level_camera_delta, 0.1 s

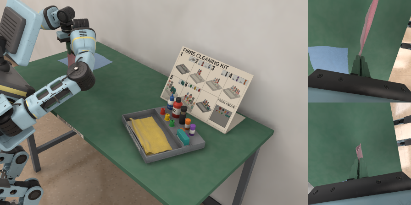R -316 742 1411, 0 100 0, -81 0 -58, 2. L -421 742 1562, 1 100 0, -81 1 -59, 2. Base. Camera 920, 3 56 83, 100 -6 0

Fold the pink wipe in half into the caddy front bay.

R500500500500500500502 L500500500500500500501 B509466487
